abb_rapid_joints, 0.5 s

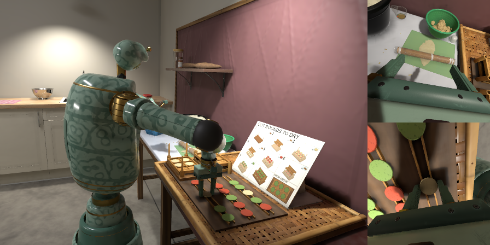R joints 90 57 -109 120 -132 83 132, 393 -258 58, -2 -1 -100, -100 0 2, 42. L joints 39 98 -52 136 39 -50 -90, 461 403 203, 77 4 -64, 5 -100 -1, 110. Torso joints 289. Base. Camera -45 -1102 563, 35 91 -21, 93 -35 3
T_ROB_R: MoveAbsJ [89.9,57.4,-109.3,119.6,-132.0,83.2,132.2], vmax, fine, tool0;
T_ROB_R: g_MoveTo 42.3;
T_ROB_L: MoveAbsJ [38.8,97.7,-52.2,135.5,38.6,-50.4,-90.2], vmax, fine, tool0;
T_ROB_L: g_MoveTo 110.0;
Set_torso [289.3];
Set_base [0.0,0.0,0.0];

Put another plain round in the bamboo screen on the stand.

T_ROB_R: MoveAbsJ [94.9,56.5,-106.6,122.8,-129.1,89.7,131.7], vmax, fine, tool0;
T_ROB_R: g_MoveTo 41.4;
T_ROB_L: MoveAbsJ [38.8,97.7,-52.2,135.4,38.6,-50.3,-90.3], vmax, fine, tool0;
Set_base [0.1,-0.2,0.0];
